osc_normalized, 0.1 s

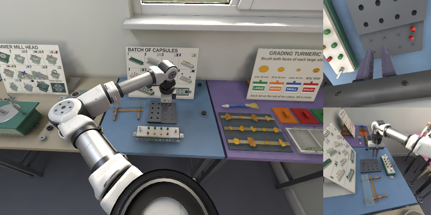R 706 3 92, 0 0 -100, 100 0 0, 15. Base. Camera 247 4 624, 65 3 -76, 5 -100 0

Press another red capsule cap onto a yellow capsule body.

[0.147, 0.015, -0.012, 0.000, 0.000, 0.000, 0.73, 0.000, 0.000, 0.000]
